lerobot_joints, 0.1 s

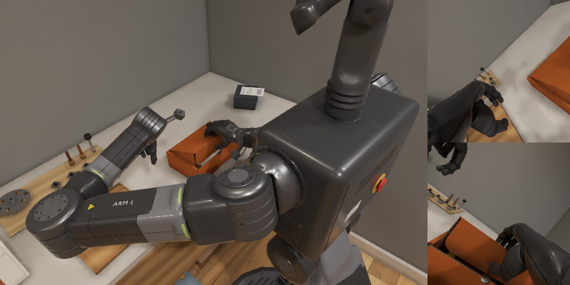R joints 40 40 -80 119 -28 -68 86, 464 -84 942, 60 9 -80, 79 12 60, 42, tips 15 19 124, 21 76 125, 4 76 125, -12 75 122, -27 73 109. L joints 74 50 -80 116 46 -76 67, 477 173 1017, 0 0 -100, -100 4 0, 33, tips 15 -21 125, 24 -70 126, 6 -69 125, -10 -40 66, -21 -39 60. Torso joints 380. Base. Camera -191 443 1639, 59 -48 -64, -66 -75 -5
{"right_j1.pos": 40.1, "right_j2.pos": 39.8, "right_j3.pos": -80.0, "right_j4.pos": 118.8, "right_j5.pos": -27.9, "right_j6.pos": -68.2, "right_j7.pos": 86.2, "right_grip.pos": 44, "right_thumb_x.pos": 15.1, "right_thumb_y.pos": 19.1, "right_thumb_z.pos": 124.3, "right_index_x.pos": 20.9, "right_index_y.pos": 76.4, "right_index_z.pos": 125.5, "right_middle_x.pos": 3.9, "right_middle_y.pos": 76.4, "right_middle_z.pos": 125.2, "right_ring_x.pos": -12.4, "right_ring_y.pos": 75.1, "right_ring_z.pos": 121.7, "right_little_x.pos": -27.4, "right_little_y.pos": 73.0, "right_little_z.pos": 109.4, "left_j1.pos": 74.3, "left_j2.pos": 49.7, "left_j3.pos": -80.3, "left_j4.pos": 116.4, "left_j5.pos": 46.2, "left_j6.pos": -76.1, "left_j7.pos": 66.9, "left_grip.pos": 35, "left_thumb_x.pos": 15.0, "left_thumb_y.pos": -21.2, "left_thumb_z.pos": 124.5, "left_index_x.pos": 23.6, "left_index_y.pos": -70.2, "left_index_z.pos": 125.8, "left_middle_x.pos": 5.9, "left_middle_y.pos": -69.1, "left_middle_z.pos": 125.3, "left_ring_x.pos": -10.1, "left_ring_y.pos": -40.3, "left_ring_z.pos": 65.9, "left_little_x.pos": -21.1, "left_little_y.pos": -39.3, "left_little_z.pos": 59.7, "t1.pos": 380.0, "forward.pos": 0.0, "left.pos": 0.0, "turn_left.pos": 0.0}

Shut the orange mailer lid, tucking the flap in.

{"right_j1.pos": 40.6, "right_j2.pos": 40.0, "right_j3.pos": -80.4, "right_j4.pos": 119.3, "right_j5.pos": -24.7, "right_j6.pos": -68.9, "right_j7.pos": 85.5, "right_grip.pos": 33, "right_thumb_x.pos": 15.1, "right_thumb_y.pos": 18.1, "right_thumb_z.pos": 124.3, "right_index_x.pos": 20.9, "right_index_y.pos": 76.4, "right_index_z.pos": 124.5, "right_middle_x.pos": 3.9, "right_middle_y.pos": 76.4, "right_middle_z.pos": 124.3, "right_ring_x.pos": -12.4, "right_ring_y.pos": 76.1, "right_ring_z.pos": 121.7, "right_little_x.pos": -27.4, "right_little_y.pos": 72.9, "right_little_z.pos": 109.4, "left_j1.pos": 74.4, "left_j2.pos": 50.1, "left_j3.pos": -80.1, "left_j4.pos": 116.2, "left_j5.pos": 46.5, "left_j6.pos": -75.7, "left_j7.pos": 66.1, "left_grip.pos": 29, "left_thumb_x.pos": 15.0, "left_thumb_y.pos": -24.2, "left_thumb_z.pos": 123.5, "left_index_x.pos": 23.6, "left_index_y.pos": -67.2, "left_index_z.pos": 124.8, "left_middle_x.pos": 5.9, "left_middle_y.pos": -67.1, "left_middle_z.pos": 124.3, "left_ring_x.pos": -10.1, "left_ring_y.pos": -40.4, "left_ring_z.pos": 66.0, "left_little_x.pos": -21.6, "left_little_y.pos": -39.3, "left_little_z.pos": 59.1, "t1.pos": 379.9, "forward.pos": 0.0, "left.pos": -0.2, "turn_left.pos": 0.0}
